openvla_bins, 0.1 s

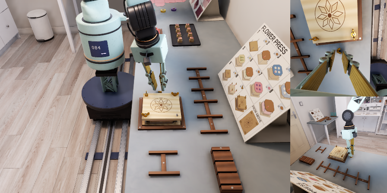R 61 -53 1009, 21 64 74, -94 -8 34, 28. Base. Camera 674, -4 -75 -65

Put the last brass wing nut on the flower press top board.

126 126 125 134 141 131 54 128 128 128
